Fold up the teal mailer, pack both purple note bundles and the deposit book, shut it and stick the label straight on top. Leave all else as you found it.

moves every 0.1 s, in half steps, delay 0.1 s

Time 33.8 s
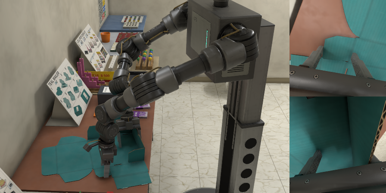C527 R483751605508594467597500522085e482657683 L456748556488599501477496597071e502638530

L489452538
L485454549507500501500
L483460559512500501500
L480470566519502502500
L480480571527502505493
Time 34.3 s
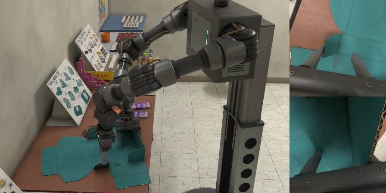C527 R483751605508594467597500522086e482657683 L454736564488599503477494597071e499630531

L480496571531500505500
L482512561531500505486
L484532551529500506500
L486544542524500504492
L489554529
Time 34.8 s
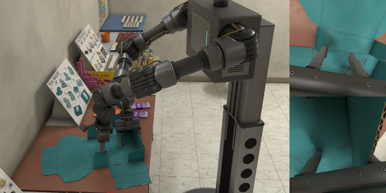C527 R483751605508594467597500522086e482657683 L450734580484596524478473594056e500634530

L491556519500500500497
L496560511490500498500
L495556504488500497500
L497542499488500499500
L497520495
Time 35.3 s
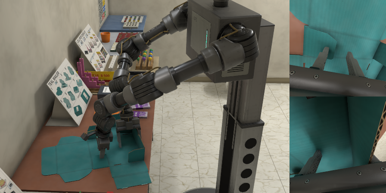C527 R483751605508594467597500522086e482657683 L449747585485596524478473594045e502644541

L500490487496500500500
L503460477499500498506e489456457
L510430460497500497500
L521418444494500496509
L534426429493500494500
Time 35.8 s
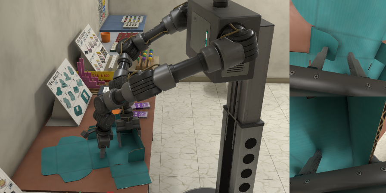C527 R483751605508594467597500522085e482658683 L451739580485597519478478595054e500634532

L544444418493500494504
L556470415490500493500
L565492413490500493503
L573510414492500493500
L572520416493500494504e533490432
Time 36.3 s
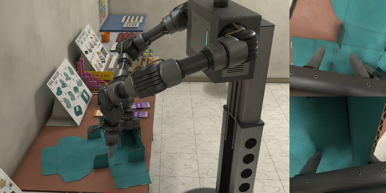C527 R483751605508594467597500522085e482658683 L463729562488599513477485596061e504625515

L570532422490502493500e533502443
L566544428490502493503e530516455
L556566444493500494500e525536473
L541582459494500496500
L524580476
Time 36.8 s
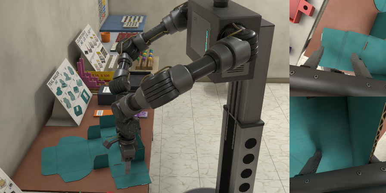C527 R483751605508594467597500522085e482658683 L480738543492600506478493597068e511628501

L512566488
L503538497e510532502
L499516498
hold
hold
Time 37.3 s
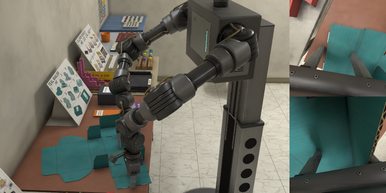C527 R483751605508594467597500522085e482657683 L484750540493600504478495597068e514637502

hold
L495510504
L495514509
L492514517
L491506519
L490494518
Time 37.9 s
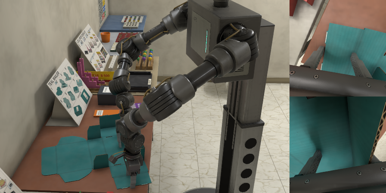C527 R483751605508594467597500522085e482657683 L484752541493600504477495597069e513639504

L493480514
L492466517
L490460522
L489458529
L486456537
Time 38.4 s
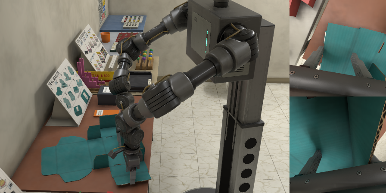C527 R483751605508594467597500522085e482657683 L484746543493600502477496597070e512635504

L484456547507500501500
L482460557512500501500
L479468565521500503500
L479478569527500505500
L479492569532500507500
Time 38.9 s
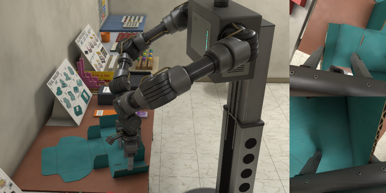C527 R483751605508594467597500522086e482657683 L481735553493600507477492597069e509629505

L479508565532500507500
L482524557529500506500e515534493
L484538547525500506503
L487552534510500502503
L489554529497500499500
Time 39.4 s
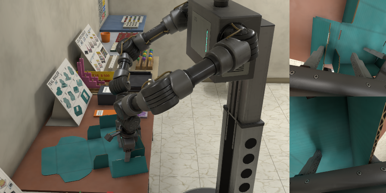C527 R483751605508594467597500522086e482657683 L478736568488595529478469593068e512635504

L490554522485500496500
L492554512480500496500
L495540504483500497500
L497520499490500498500
L498486492
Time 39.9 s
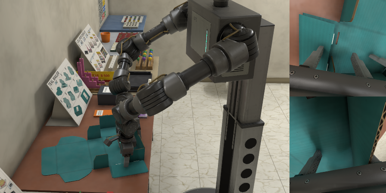C527 R483751605508594467597500522086e482657683 L477748573490598519478479595070e507642517

L499452487500500500503
L492426484
L484416485500492500506e492436473
L473424488502456499500e495452480
L462438489504416498504e499472487
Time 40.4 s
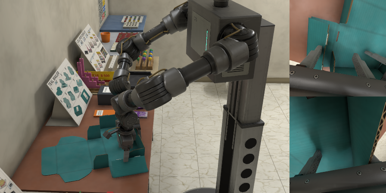C527 R483751605508594467597500522086e482657683 L476735570490598517476481595078e506633513

L450458488505396497500
L438474485504390498504
L430492486504388498500
L431506488504390498500
L433520489504390498500
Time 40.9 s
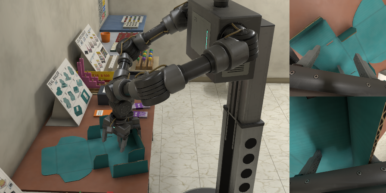C527 R483751605508594467597500522086e482657683 L464725567480598507413479545086e505631514

L440534490504396498500
L459558492502430499500e494540558
L476576496500470500500e501544546
L489580496e506542532
L496568500501500502500
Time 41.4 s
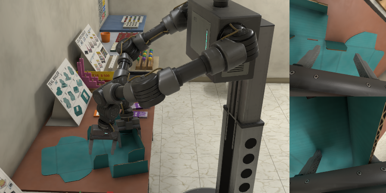C527 R483751605508594467597500522086e482657683 L452735565480598495405480478086e503641528

L497542499
hold
L497506499
hold
hold
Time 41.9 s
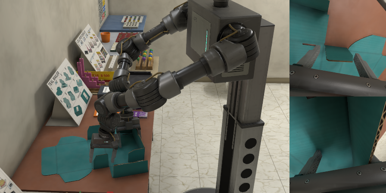C527 R483751605508594467597500522085e482657683 L452744565479598495405479478086e504646531

L503506501
L511508504
L518500505501500497500
L517488503500500496500
L522478505501500493500
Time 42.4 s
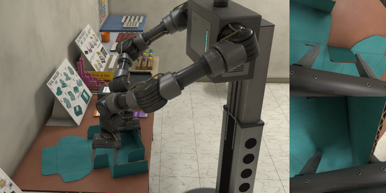C527 R483751605508594467597500522085e482657683 L454744566479598495405479478086e505646530

L529474506502500490500
L537470509503500488500
L547472511502500486500
L554476512504500485500
L559484513504500485500
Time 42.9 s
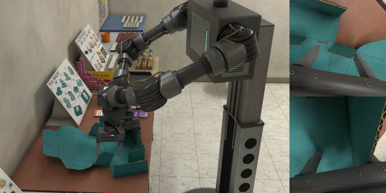C527 R483751605508594467597500522085e482657683 L461736568485599496404484477087e504642526

L559492513503500483500
L559500513503502483500e501496493
L554508512504502485500e498494496
L549514511502500486500e498496501
L542518509503500488500e501502502
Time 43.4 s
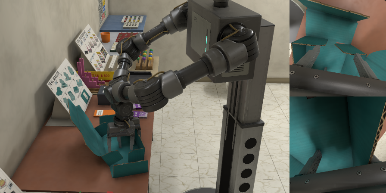C527 R483751605508594467597500522085e482657683 L475733571494600499403494478086e505641523

L534520506502500490500e503508501
L524522504
R503516503 L516522501500500496495
R500494509 L513526500
R497464517502500490505 L512528501500500496490
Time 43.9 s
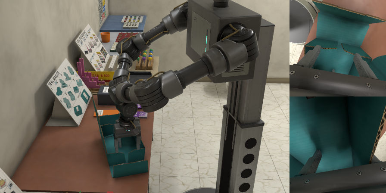C527 R483751605508594467597500522086e482658683 L481734572498600500403498477084e505641522

R494428525 L509528500
R492406530502502495511
R487408534504520494500
R477420541508542490506e483450545 L508526498
R464440552512572483500e490460546
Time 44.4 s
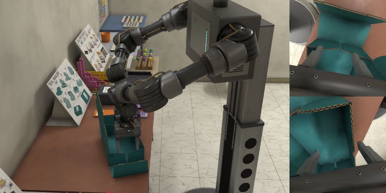C527 R482735611510594468598495518097e478649691 L481735573500600500403500477073e505642523

R453458561516592477505
R449472567518604476500
R448480568518606476500
R452490573518608476500
R458502577518604476500e507492534
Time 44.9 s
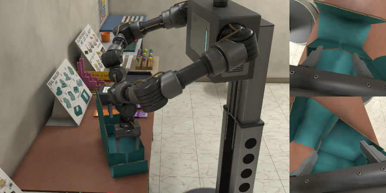C527 R471724627504597474580482443108e477642702 L482735573500600500403500477073e505641523

R462514581516590482500
R468522574513568485500
R479538549507540492500
R489550523503516497500
R494538505
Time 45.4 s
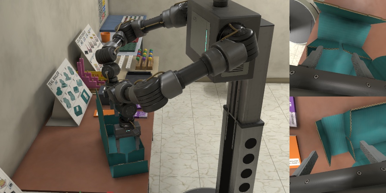C527 R463728645504598483523482404108e480643710 L482735573500600500403500477073e505641523

hold
hold
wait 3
R499500498
R501500497
hold
